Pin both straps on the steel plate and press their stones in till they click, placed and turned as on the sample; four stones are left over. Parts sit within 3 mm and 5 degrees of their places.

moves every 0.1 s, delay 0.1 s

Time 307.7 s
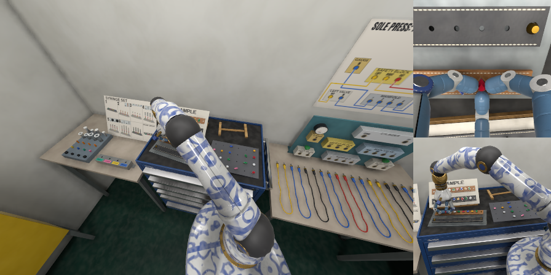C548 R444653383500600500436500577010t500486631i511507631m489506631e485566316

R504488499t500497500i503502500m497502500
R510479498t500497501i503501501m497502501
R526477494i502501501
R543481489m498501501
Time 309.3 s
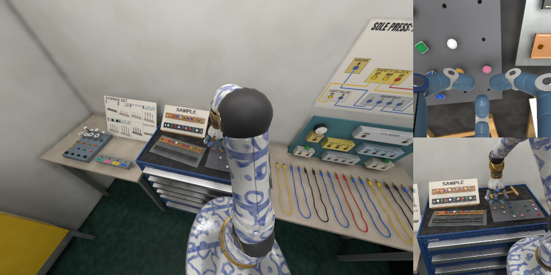C548 R514645367499600501436499577021t500481632i516509632m484509632e518537299

R511510498
hold
hold
hold
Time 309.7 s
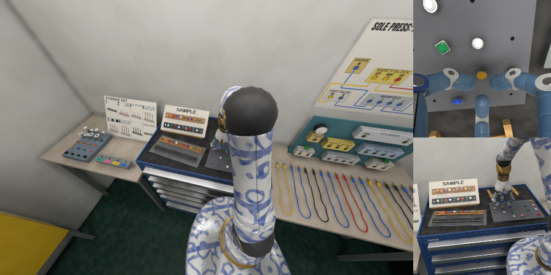C548 R521648366500600500436500577021t500481632i516509632m484509632e520538300

R500507500
R500515500
R500516500
R500513500
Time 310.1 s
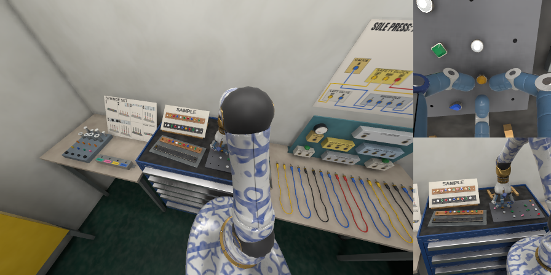C548 R521652366500600500436500577021t500481632i516509632m484509632e519538302

R500507500
R500503500
hold
hold
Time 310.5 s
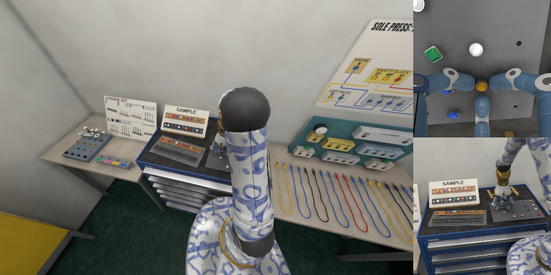C548 R521655366500600500436500577021t500481632i516509632m484509632e519540304

Rt500503500i498499500m502499500
Rt500505500i496498500m504498500
hold
Rt500504500i496498500m504498500
Rt500504500i496498500m504498500
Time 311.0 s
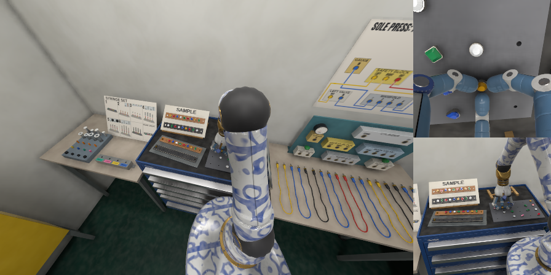C548 R521655366500600500436500577013t500486632i513507632m487508632e519540304

Rt500504500i496498500m504498500
Rt500502500i496498500m504497500
Rt500500499i499499499m501499499
Rt500502498i496497497m504498497
Rt500503497i495497496m505497496
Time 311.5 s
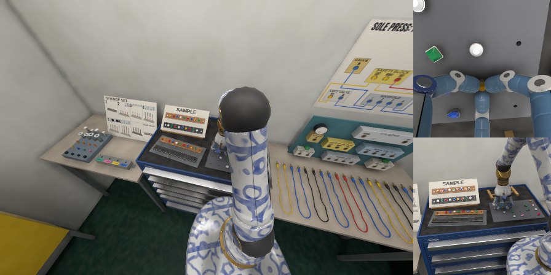C548 R521655366500600500436500577008t500488633i511506633m490506633e519540304

R500498500
R499489500500501500500
R495478501500503500500
R481470504500508500500t500503499i497498498m503499498
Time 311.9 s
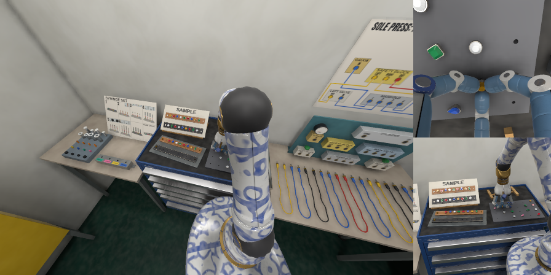C548 R520650366500600500438500578008t500488633i510506633m490506633e519538301

R466469508500513500500i497498497
R453480511499517500500t500503498i496498497m504498497e479504498
R446491514500519500500
R443498514500520500500i495497497
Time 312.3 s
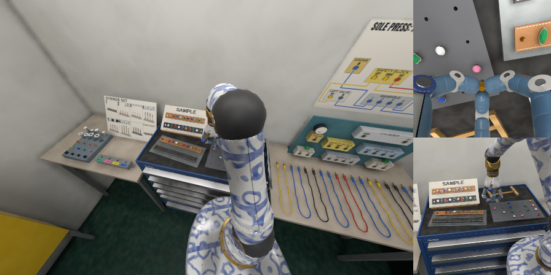C548 R502641370500600500457500590008t500488633i511506633m490506633e512539300

R443500514500522500500t500503498
R443500514500523501500
R443501514501522501500
R443500513501522501500
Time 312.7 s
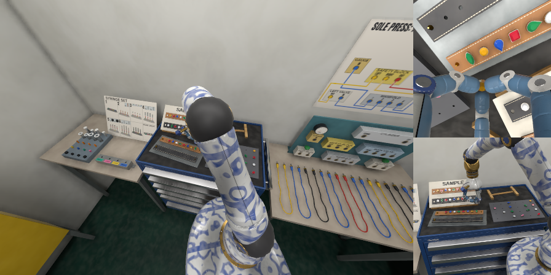C548 R481641375500600499485501599008t500488633i511506633m490506633e502544303

R443500513500522501500
R443500514500521501500
R444502514501519501500
R448505512501517501500
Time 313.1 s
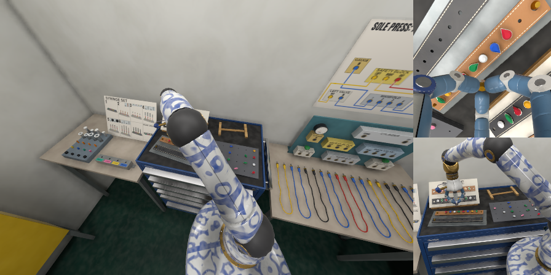C548 R456641380501600499516501599008t500488633i511506633m490506633e489555308

R455509511501514501500
R468514509501510501500
R481517506500505501500
R492511502500502501500
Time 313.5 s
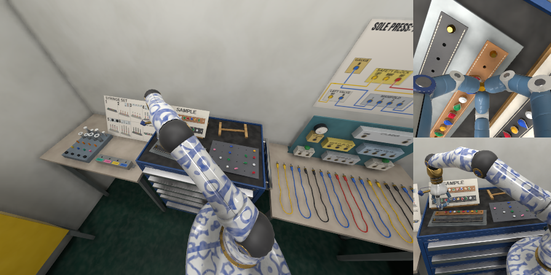C548 R440646384501600500534500594008t500488633i511506633m490506633e480569314

R498504501
hold
R501500500
R500501500
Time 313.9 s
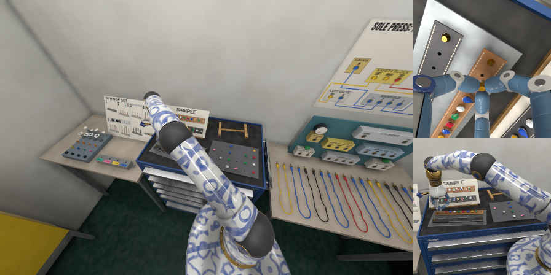C548 R438648384500600500535500594008t500488633i511506633m490506633e479572315

R500504500
R501508500
R501509500
R501508500
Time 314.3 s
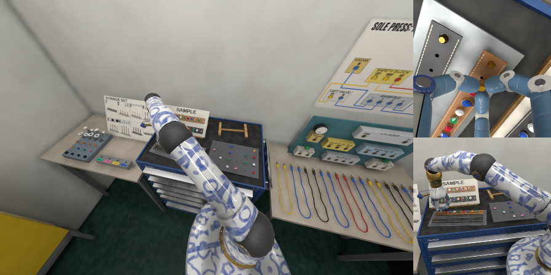C548 R439650384500600500535500594008t500488633i511506633m490506633e479572315

R500505500
hold
hold
hold
R500504500
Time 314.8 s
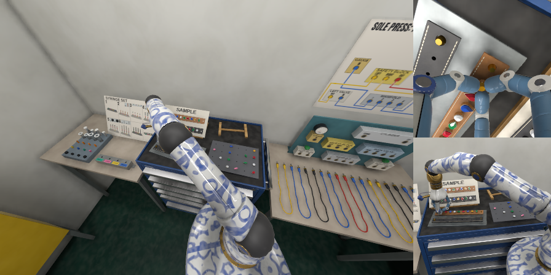C548 R439652384500600500535500594008t500488633i511506633m490506633e479573316

R500508500
R500510500
R501512500e495505499
R501512500
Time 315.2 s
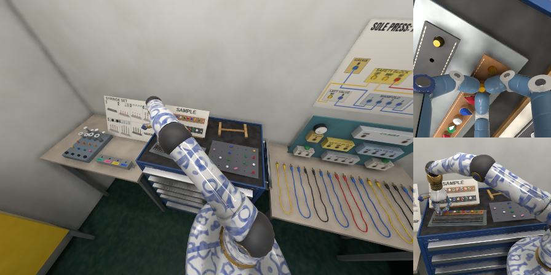C548 R438654385499600500535500594009t500488632i510506632m489506632e478573316

hold
hold
R500505500t500502500i498498499m502499499
R500501500t500500501i499500500m501500500
R500500500t500499500i501500500m499500500
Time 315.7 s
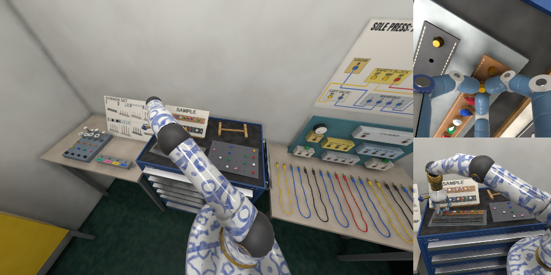C548 R438654385499600500535500594009t500488631i511506631m489506631e477573315

R500499500t500498500i502501500m498501500
Rt500497500i503501500
R501497500t500496500i504503500m496502500
R505486499t500496501i504502501m496502501
R512476496t500497501i503502501m497502501
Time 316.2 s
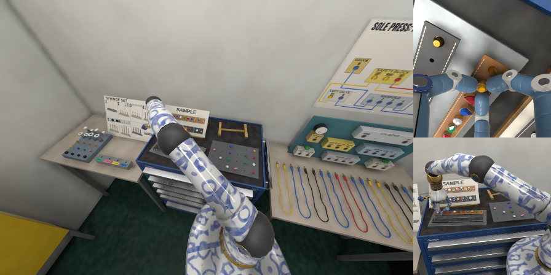C548 R439653384500600500535500594014t500485632i513508631m487507631e478573315

R529477489t500498501
R546482482
R556490478t500499500
R559496477
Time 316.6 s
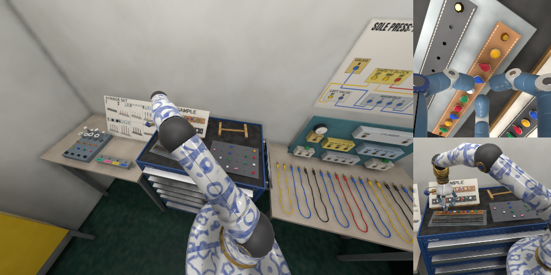C548 R453644379499600500535500594021t500482633i516509632m484509632e486556306

R560500477
R560500477
R560500476
R561500476
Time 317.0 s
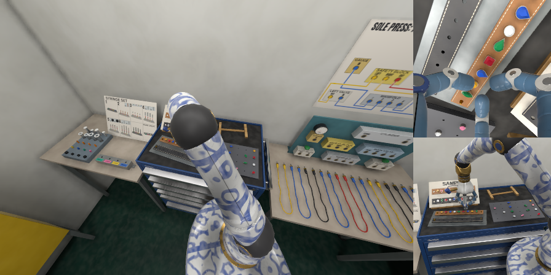C548 R475644371499600501534500594021t500481632i516509632m484509632e496546300

R561500477
R559500477
R557502478e524487486
R552505480
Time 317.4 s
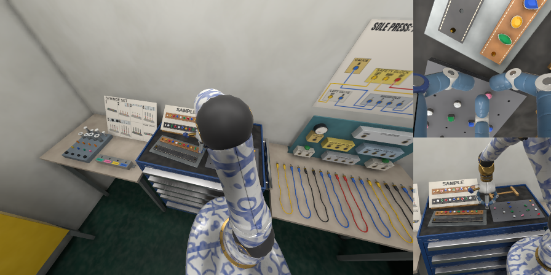C548 R500644361499600501534500594021t500481632i516509632m484509632e510537293

R540510485
R527513490
R513509495
R504504498
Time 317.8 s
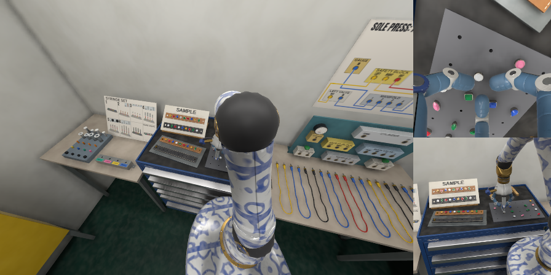C548 R517648355499600500534500594021t500481632i516509632m484509632e516535291

hold
hold
hold
hold
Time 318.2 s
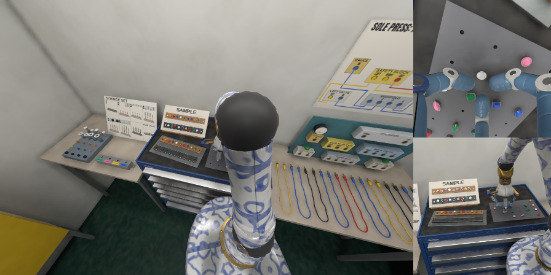C548 R518649355500600500534500594021t500481632i516509632m484509632e516535291

R500507500
R500515500
R500516500
R500513500
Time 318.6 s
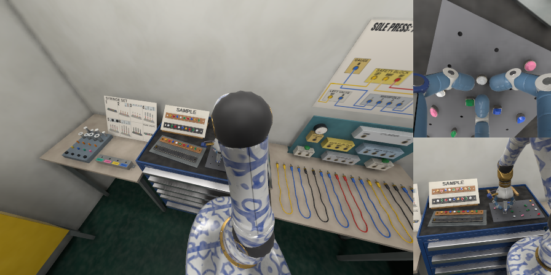C548 R518653355500600500534500594021t500481632i516509632m484509632e515536293

R501507500
hold
R500500500
hold
hold
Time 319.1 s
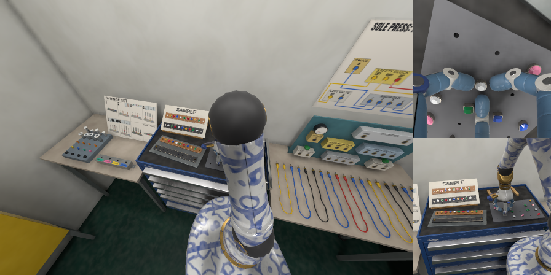C548 R518655355500600500534500594021t500481632i516509632m484509632e514537296

hold
Rt500505500i496498500m504498500
hold
Rt500505500i496498500m504498500
Rt500504500i496497500m504498500
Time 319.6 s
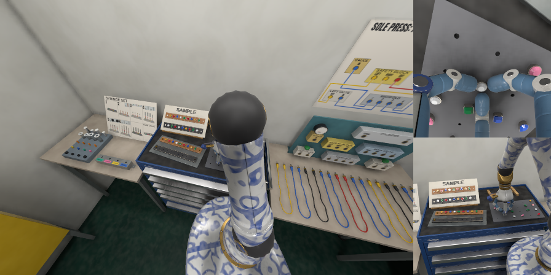C548 R518655355500600500534500594014t500485632i513508632m487508632e514537295

Rt500504500i496497500m504498500
Rt500504500i496497500m504497500
Rt500499500i498499500m500499500
Rt500502498i497498497m503498497
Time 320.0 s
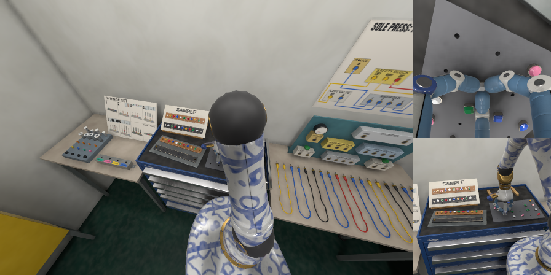C548 R518655355500600500534500594008t500488633i510506633m489506633e514537295

Rt500503497i495497496m505497496
Ri496498496
R499494500
R498483500
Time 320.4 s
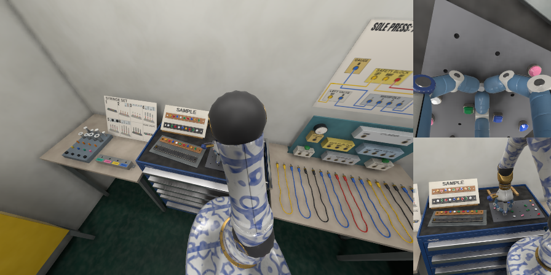C548 R518655355500600500534500594008t500488633i510506633m489506633e514537295

R488473502
R472468505
R457473508
R447486510
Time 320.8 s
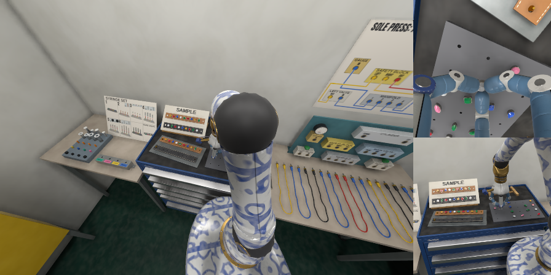C548 R510644356500600500534500594008t500488633i510506632m489506633e515535290

R442497511
R440500512
R441500511e469515508
R441500511e468517508
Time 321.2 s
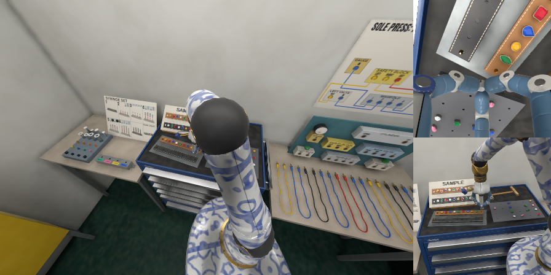C548 R486642360501600500535500594008t500488633i510506632m489506633e506538292

R441500511
R441500511
R441500511
R441500511
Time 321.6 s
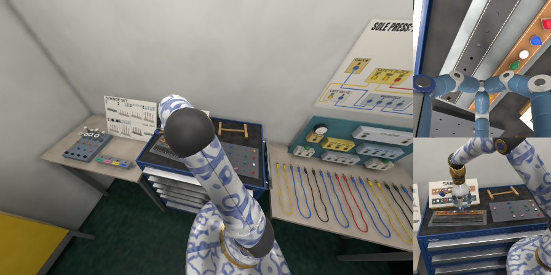C548 R461641364501600499535500594008t500488633i510506632m489506633e493546296

R444503510
R449507509
R459512508
R473516506
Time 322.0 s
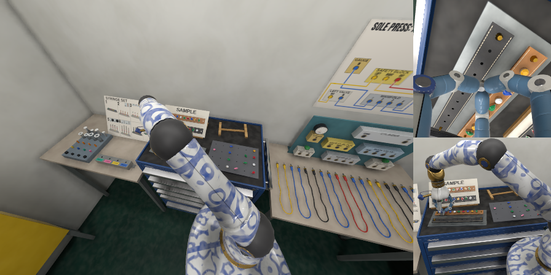C548 R438643368501600499535500594008t500488633i510506632m489506633e481558301

R486514503
R496507502
R500502501
hold
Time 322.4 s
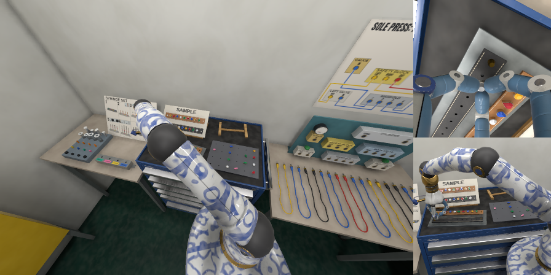C548 R433648369500600499535500594008t500488633i510506632m489506633e477564304

hold
R500504500
R500508500
R500509500
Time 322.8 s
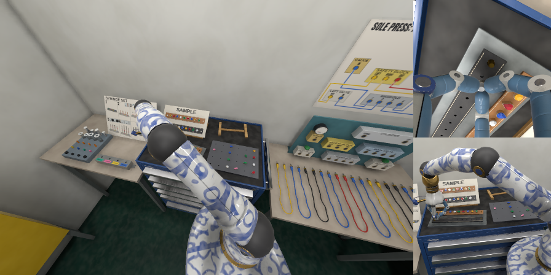C548 R433649369500600500535500594008t500488633i510506632m489506633e477564304

R500508500
R500505500
hold
hold
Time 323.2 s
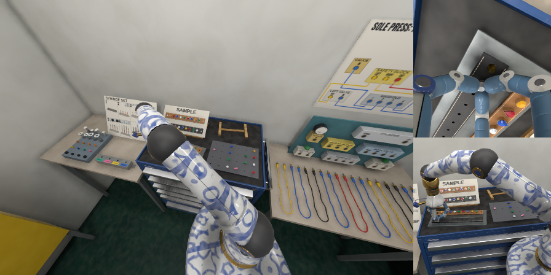C548 R433652369500600500535500594008t500488633i510506632m489506633e476565305

R501500500
R501501500
R500504500
R500507500
R500510500
